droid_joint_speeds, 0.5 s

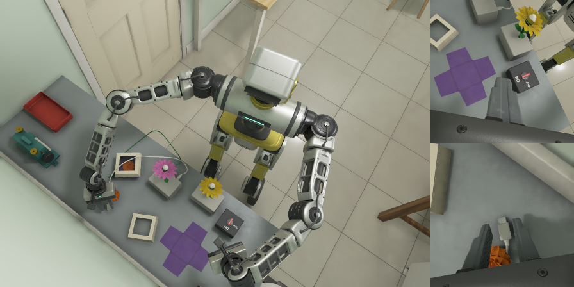R joints 83 55 -118 61 -59 43 -46, 541 -419 40, 28 22 -93, 60 -80 0, 30. L joints 86 11 -67 44 -73 110 -96, 513 54 287, -42 -40 -81, -69 72 0, 0. Torso joints 458. Base. Camera 646 18 1338, -39 -10 -91, -40 91 7

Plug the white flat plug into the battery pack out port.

[-0.14, -0.08, 0.05, -0.14, 0.07, -0.04, -0.09, 0.73, 0.00, 0.00, 0.00, 0.00, 0.00, 0.00, 0.00, 1.00, 0.000, 0.000, 0.000, 0.000]
